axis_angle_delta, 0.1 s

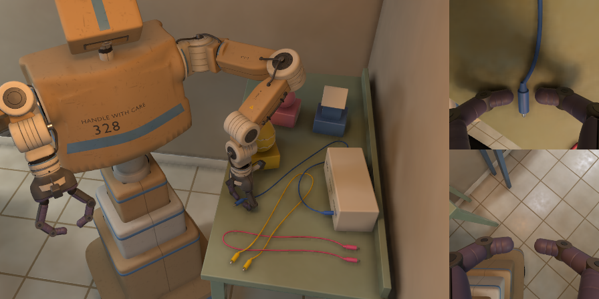R 402 -247 263, 44 1 -90, -2 -100 -2, 22, tips 0 -19 130, 0 19 130. L 341 229 -3, 0 0 -100, 99 14 0, 22, tips 0 20 129, 0 -19 129. Base. Camera 1087 -243 1056, -64 36 -68, 51 86 -2

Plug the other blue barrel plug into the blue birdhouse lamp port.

right position: 0.0 0.0 0.0; gripper: 2.2; thumb: 0.0 0.0 0.0; index: 0.0 0.0 0.0
left position: -0.1 0.0 -0.3; rotation: -0.27 0.94 -0.22 0.2; gripper: 1.2; thumb: 0.0 -0.6 -0.2; index: 0.0 1.0 -0.4
base: 0.0 0.0 0.0
